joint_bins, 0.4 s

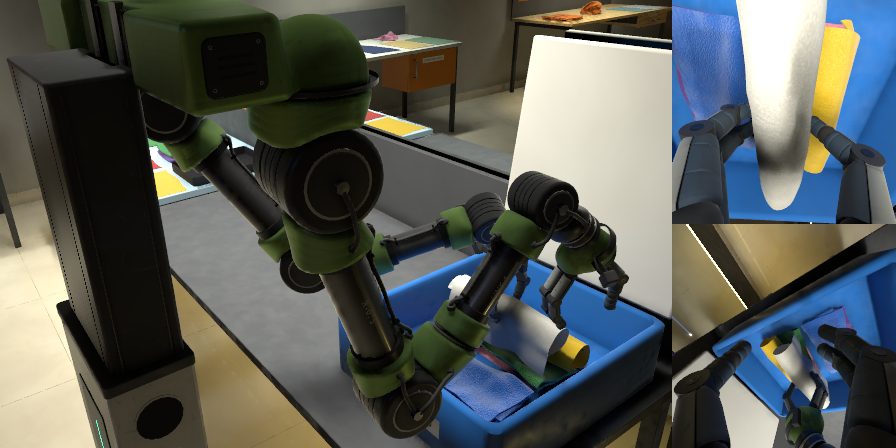R joints 10 11 132 -8 -94 -167, 526 -309 1087, 17 1 -98, -89 42 -15, 73, tips 0 -46 146, 12 45 147, -12 45 147. L joints -34 28 80 -22 -75 -146, 609 -87 945, 0 0 -100, 100 1 0, 50, tips 0 33 144, 12 -35 147, -12 -34 147. Torso joints 668. Base. Camera -266 -772 1644, 51 75 -42, 82 -58 -4

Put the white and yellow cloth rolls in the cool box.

128 128 128 128 128 128 148 128 128 128 128 128 128 128 128 128 128 128 122 127 134 131 71 128 128 128 128 128 128 128 128 128 128 128 128 128
